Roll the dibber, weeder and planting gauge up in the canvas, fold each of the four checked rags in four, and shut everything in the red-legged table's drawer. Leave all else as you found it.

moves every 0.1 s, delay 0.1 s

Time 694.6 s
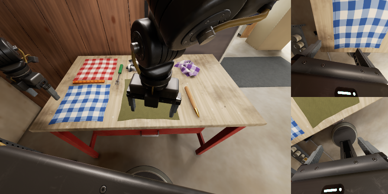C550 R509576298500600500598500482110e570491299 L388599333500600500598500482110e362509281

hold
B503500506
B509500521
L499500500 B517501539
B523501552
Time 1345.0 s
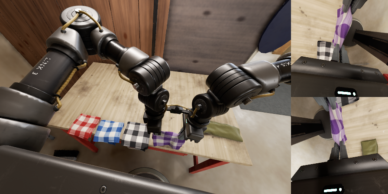C550 R541619294483598492517511598005e610534309 L517619298512598487481489402004e460532340

hold
hold
hold
hold
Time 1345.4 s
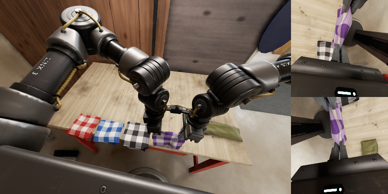C550 R541619294483598492517511598005e610534309 L517619298512598487481489402004e460532340

hold
hold
hold
hold
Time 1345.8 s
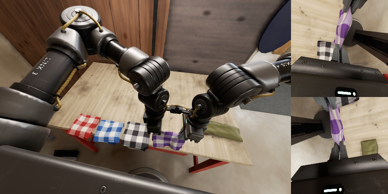C550 R541619294483598492517511598005e610534309 L517619298512598487481489402004e460532340

hold
hold
hold
hold
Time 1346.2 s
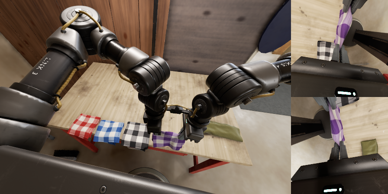C550 R541619294483598492517511598005e610534309 L517619298512598487481489402004e460532340

hold
hold
hold
hold
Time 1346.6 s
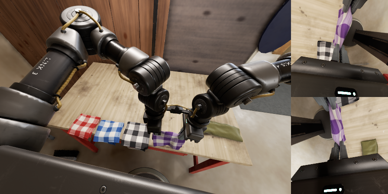C550 R541619294483598492517511598005e610534309 L517619298512598487481489402004e460532340

hold
R500500498 L499500498
R499501495499500500500 L499501495499500500500
R498501490498500500500 L498501490498501500500
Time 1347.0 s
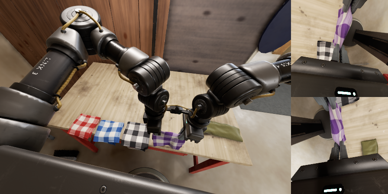C550 R541619293483598492517511598005e610535309 L516619297512598486481489402004e460532340

R497502486497500501500 L497502486497501501500
R497502483496500501500 L497502483496501501500
R496503481496499501500e493492502 L497503481496500501500
R496504482496499500500e480459500 L497504482496500500500
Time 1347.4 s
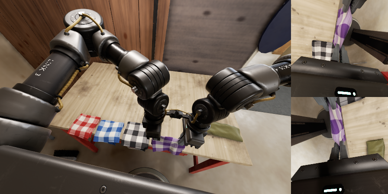C550 R540620286482598487517516597005e608535310 L515620291511598482481484403004e461534340

R495505483496499500500e460428495 L496505484496501500500
R497506487497500501500e452427491 L496507487497501500500
R498510490497501501500e466463497 L496511488497501501500
R499515492e486501506 L498516490
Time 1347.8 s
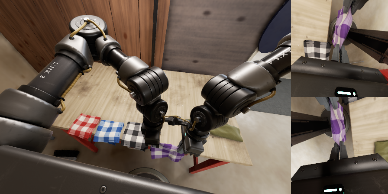C550 R539623281482597483516520597005e594512308 L514623285511597477480480404004e464538340

R501520493497500501500e496523510 L501520493498500501500
R501522496e505533511 L501522495498500500500
R500522497498500500500e507536510 L499523497498500500500
R498522498e506536509 L498522498498500500500
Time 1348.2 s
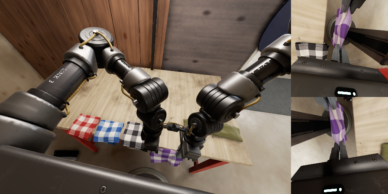C550 R538631278481596479516524596005e593523312 L514632283510596475480477405004e464547340

R499522499499500500500e508535507 L499522499
R500522501e510535505 L500521501499500500500
R502520502499500501500e508529502 L501520503
R502518505e506521501 L501518505499500500500
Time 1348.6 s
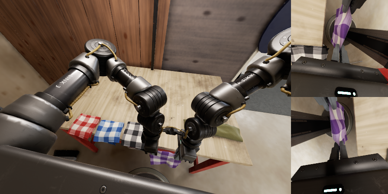C550 R538641278481596478516525595005e597537315 L514641283510596473480475405004e464555341

R501514507499500500500e507517500 L501515506
R501510509498500500500e511516498 L501510509498500500500
R502505511497500500500e513514496 L502505512497501500500
R503502514e512505497 L503501514497501501500
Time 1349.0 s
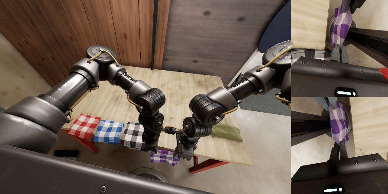C550 R539645282481595475516528595005e601543314 L514645287509595470480472406004e461559341

R503499515498499501500e508498497 L503499515497500501500
R503497515497500501500e508494497 L503498515497500500500
R502496515497500501500e506497496 L502497514497500500500
R502495515497500500500e505494498 L502495515497500500500
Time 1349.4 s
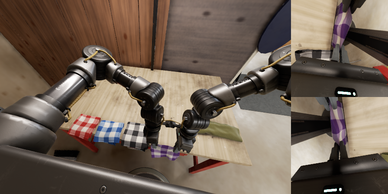C550 R540645288480594472515531594005e604543313 L516645293509594466480468407004e458558342

R503495515497500500500 L503494515497500501500
R503494515497500501500 L503494515497501501500
R503496514497499501500 L503495514497501501500
R503497514497500501500 L503496514
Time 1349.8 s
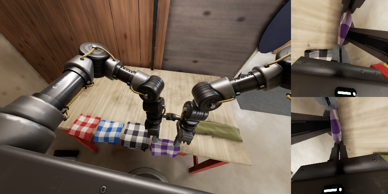C550 R541643294479592467514536592005e606541312 L517643299507592462480464409004e457556342

R502500513497500500500 L502500513498500500500
R502502513498500500500 L502503512497500500500
R502504512498500500500 L502505512497500500500
R502506512498500501500 L502506512498500501500
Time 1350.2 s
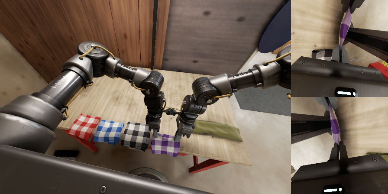C550 R542643300479591464514539591005e605541312 L518643304507591459480461410004e456556342

R502507511498500501500 L502507511498500501500
R502508510 L502507510
R502508509499500500500 L502508510499500500500
R502509508 L502508508
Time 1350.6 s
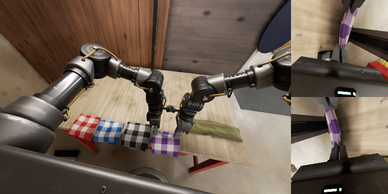C550 R543646304478590462514541590005e604544313 L518646309506590457480459411004e457558342

R502509508 L501509507
R501510507 L501510507
R501510506e500513500 L501510506
R501509506e501513500 L501509506
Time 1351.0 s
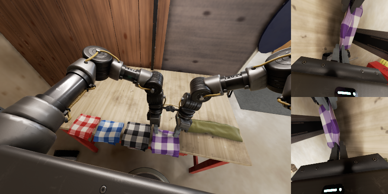C550 R544650307478590462514542590005e604548313 L519650312506590457481459411004e459560342

R501508506e500509501 L501508505
R501507504e497505500 L501507505
R501505502e498503501 L500505503
R500503501e499502501
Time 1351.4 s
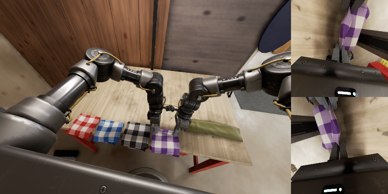C550 R544654309478590462514542590005e603551313 L519654314506590457480459411004e460562341

R500501501e499501501 L500501500
Re500502500 L500501499499500500500
hold
hold
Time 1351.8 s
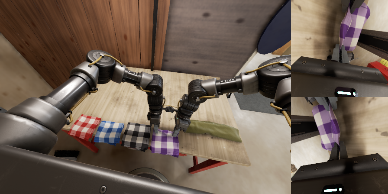C550 R544656309478590462514542590005e603553313 L519656314506590456480458411004e460564341

hold
hold
hold
hold
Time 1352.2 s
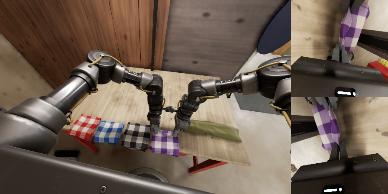C550 R544656309478590462514542590005e603553313 L519656314507590456480458411004e460564341

hold
hold
hold
hold
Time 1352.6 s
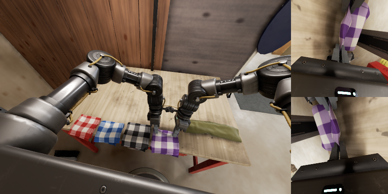C550 R544656309478590462514542590005e603553313 L519656314507590456480458411004e460563341

L500500501501500500500
R500499501501500499500 L500500501502500500500
R500499502503500499500 L500499502503500499500
R500498502505500499503 L500498502505500499510
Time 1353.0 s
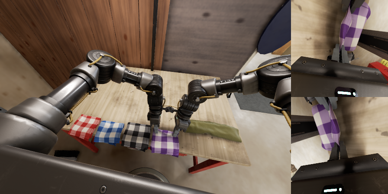C550 R544655309479591464514540591005e603552313 L519655314507591458480460410004e460563341

R500499503507500499500 L501498503507500499504
R501499503508500499507 L501499503508500499510
R501500504509501498500 L501500503508499498500
R501500504509501498507 L501500504509499498508
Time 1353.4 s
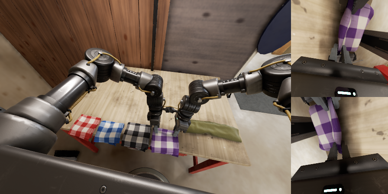C550 R544655311480594474515530594014e604551313 L520655315509594468480470407014e458561341

R500500504509501498500 L501500504509499498500
R501499504509501498508 L500500504509500499507
R501500505509500498500 L501500505509500499500
R501500505508500499500 L501500505508499498500
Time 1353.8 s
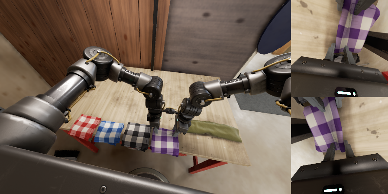C550 R545655313483598486517517597029e605550313 L520655317511598481480483403028e459560342

R501500507507501499500 L501500507507499498500
R502500509506501499503 L501500509506499499503
R502500511505500499500 L502500511505500499500
R503501512503500499500 L503501512504500500500
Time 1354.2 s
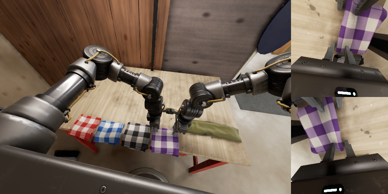C550 R545655316484599495518508598032e605549313 L521655321513599490481492402031e459559342

R502501513503500499500e498498501 L503501513503500500500
R502501512503500499500e498497501 L502500512503500499500
R502500512503500500500e497496501 L502500512503500499500
R502499513503501500503e500497500 L502499512503500499503
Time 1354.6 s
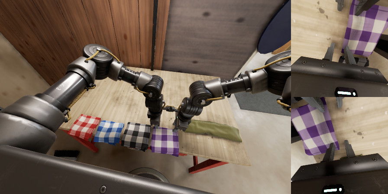C550 R546655321485599499518504598032e604548313 L522655326514599494481497402031e459559342

R503497512503501499500 L502498512502500500500
R504496509502500499500 L500496511502499500504
R504489509502500500500 L500489509
R504485506501500500500 L498485507501500500500
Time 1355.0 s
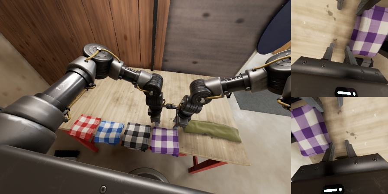C550 R548654326485599502518501598035e605547312 L522654330514599497482499402035e458557342

R504481503 L497481505
R504479502500500499504 L496478504501500500503e495480502
R505478502 L496477504
R505478503 L496478504
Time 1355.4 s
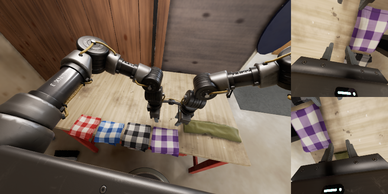C550 R549645327486599503519500598039e607540311 L521645333514599498482501402038e456550342

R505480502 L497480503
R504483502 L497483502
R502487501 L498488502
R501491501 L499492502
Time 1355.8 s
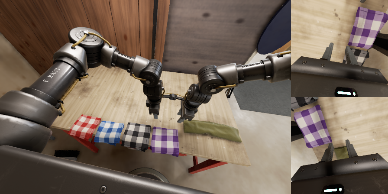C550 R551638328486599503518500598039e609535309 L520638334514599498482501402038e454545343

L499496501500500501500
hold
hold
hold
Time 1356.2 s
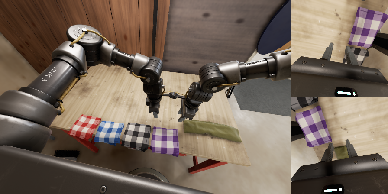C550 R551637328486599503519500598039e609534309 L519637334513599498482500402038e454544342

hold
B500500497
B498500489
B496500477
R502500499 B494500464
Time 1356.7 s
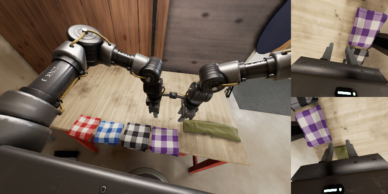C550 R551637328486599502518500598039e611534307 L520637334514599498482500402038e456544342

R503499498 L502499498 B493500454
B491500445
L502500499 B489501437
B488501429
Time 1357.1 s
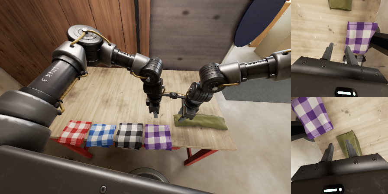C550 R552637328486599502519500598039e612534305 L520637334513599498482500402038e458544343

B488501426
B487501423
R501500499 B487501424
R500500499 B488501424
